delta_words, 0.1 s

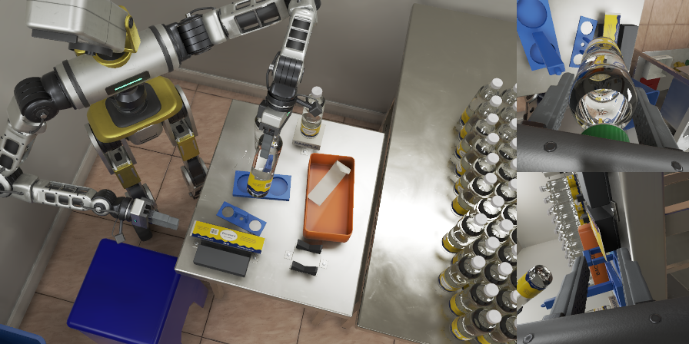R -242 1355 475, 95 18 -24, -17 98 4, 30. L 28 1086 583, -19 88 -43, -35 -47 -81, 58. Base. Camera 1393, 0 90 43, 100 0 0

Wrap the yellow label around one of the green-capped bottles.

R right 0 tipaway 0 L right 12 down 24 away 5 tipaway 7 ccw 4 tipright 3 close 9
